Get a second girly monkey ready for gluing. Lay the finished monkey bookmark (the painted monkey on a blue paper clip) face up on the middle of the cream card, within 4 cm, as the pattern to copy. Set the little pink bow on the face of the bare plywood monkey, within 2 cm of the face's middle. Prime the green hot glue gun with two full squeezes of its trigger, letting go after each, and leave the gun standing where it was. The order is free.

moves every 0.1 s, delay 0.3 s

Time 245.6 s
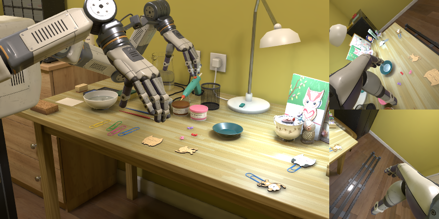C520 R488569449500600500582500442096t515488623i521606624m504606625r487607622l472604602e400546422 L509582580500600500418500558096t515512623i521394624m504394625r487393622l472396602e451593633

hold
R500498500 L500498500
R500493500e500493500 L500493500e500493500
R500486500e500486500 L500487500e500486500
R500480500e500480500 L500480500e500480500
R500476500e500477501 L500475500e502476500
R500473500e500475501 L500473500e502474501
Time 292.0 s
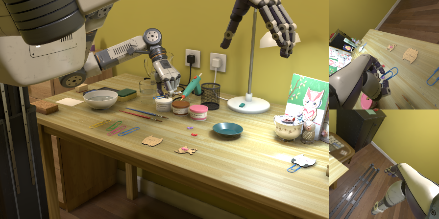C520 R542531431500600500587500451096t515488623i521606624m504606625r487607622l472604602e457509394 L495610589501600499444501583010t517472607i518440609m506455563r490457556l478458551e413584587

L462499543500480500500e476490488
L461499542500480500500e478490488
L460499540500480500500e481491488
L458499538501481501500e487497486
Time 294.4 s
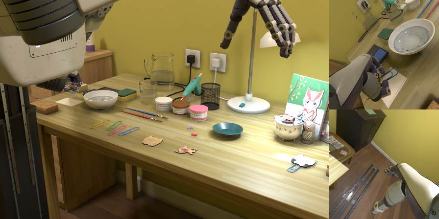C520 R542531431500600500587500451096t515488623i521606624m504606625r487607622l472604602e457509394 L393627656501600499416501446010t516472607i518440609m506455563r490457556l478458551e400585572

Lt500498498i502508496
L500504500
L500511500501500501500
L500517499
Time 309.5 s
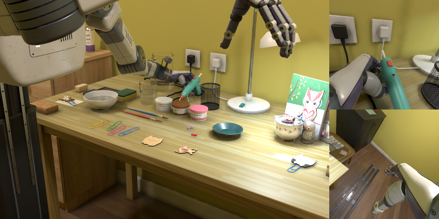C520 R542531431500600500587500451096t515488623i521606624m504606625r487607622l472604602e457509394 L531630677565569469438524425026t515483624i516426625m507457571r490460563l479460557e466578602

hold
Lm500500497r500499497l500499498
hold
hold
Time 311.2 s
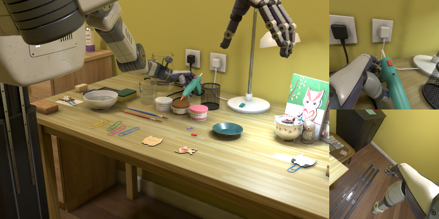C520 R542531431500600500587500451096t515488623i521606624m504606625r487607622l472604602e457509394 L531630678565569468438524425052t515500624i515409625m507457573r491461563l479461557e466576603

L499500497r500499501
L499500498r500499501
Lt500498501
hold
hold
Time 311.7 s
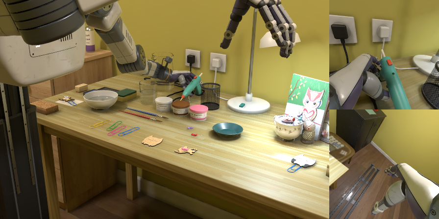C520 R542531431500600500587500451096t515488623i521606624m504606625r487607622l472604602e457509394 L531630678565569469438524425048t515497624i515411625m507457574r491461565l479461559e466578602

L499499500501500501500t500501500i500499500
L498499501502499503500
L497499502503499504500
L495498503504498505500
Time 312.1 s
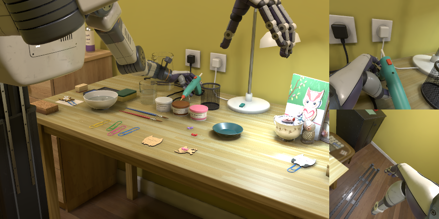C520 R542531431500600500587500451096t515488623i521606624m504606625r487607622l472604602e457509394 L531630677565569469438524425046t515495625i515411625m507457574r491460566l479461559e466578602

L494498504505498506500
L493498504505498507500
L493497506507498508500
L491495506508497509500
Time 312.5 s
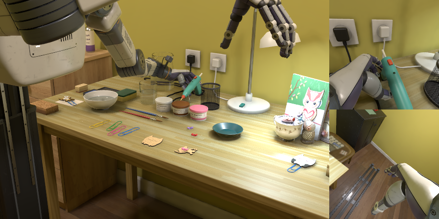C520 R542531431500600500587500451096t515488623i521606624m504606625r487607622l472604602e457509394 L529630678561574473438524425048t515496625i515410625m507457574r491460566l479461559e465581599

L492486505508497509500
L493477503508497509500
L495465500507497509500e500509488
L495460496506498507500
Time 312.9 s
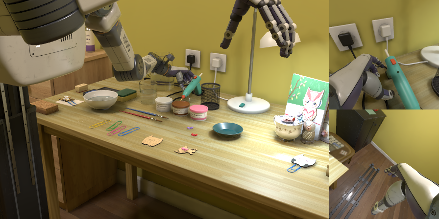C520 R542531431500600500587500451096t515488623i521606624m504606625r487607622l472604602e457509394 L525629681553583483438524425048t515496625i515410625m507457574r491460566l479461559e464584595

L490461487504499505500
L483467478502499503500
L478474470
L476479467
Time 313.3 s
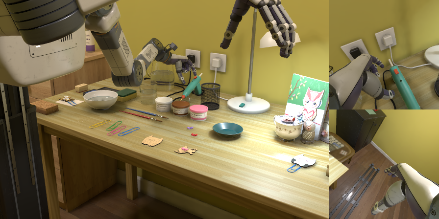C520 R542531431500600500587500451096t515488623i521606624m504606625r487607622l472604602e457509394 L523615681544590493438524425048t515496625i515410625m507457574r491460566l479461559e463588590

L476483466
L477484468e489512478
L480487473e492509482
L485490479e493506486
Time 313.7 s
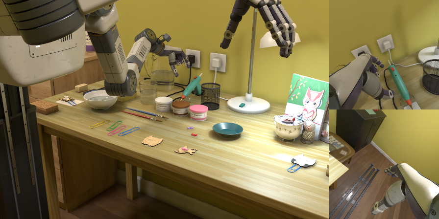C520 R542531431500600500587500451096t515488623i521606624m504606625r487607622l472604602e457509394 L514604669542591495439524425048t515496625i515410625m507457574r491460566l479461559e458594582

L492495488e495502493
L497498496e498500499
Le500500501
hold
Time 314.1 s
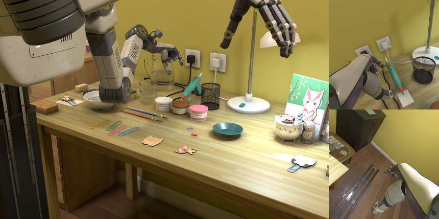C520 R542531431500600500587500451096t515488623i521606624m504606625r487607622l472604602e457509394 L507599658542591495439524425048t515496625i515410625m507457574r491460566l479461559e454598574

hold
hold
hold
hold
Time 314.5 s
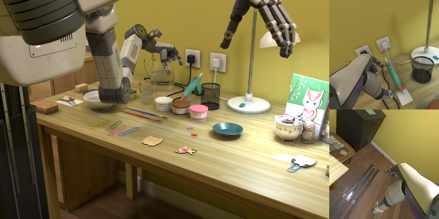C520 R542531431500600500587500451096t515488623i521606624m504606625r487607622l472604602e457509394 L506599658542591494439524425048t515496625i515410625m507457574r491460566l479461559e454598573

hold
hold
hold
hold
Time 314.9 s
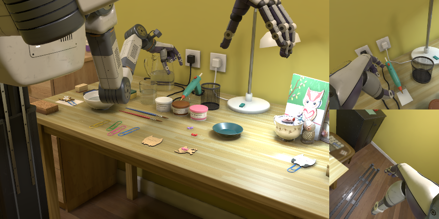C520 R542531431500600500587500451096t515488623i521606624m504606625r487607622l472604602e457509394 L506599658542590494439524425048t515496625i515410625m507457574r491460566l479461559e454598573

hold
hold
hold
hold
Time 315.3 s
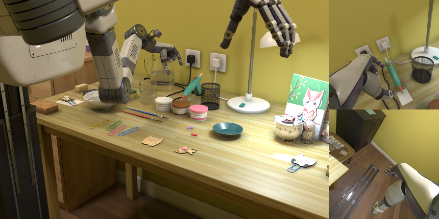C520 R542531431500600500587500451096t515488623i521606624m504606625r487607622l472604602e457509394 L506599658542590494439524425048t515496625i515410625m507457574r491460566l479461559e454598573

done
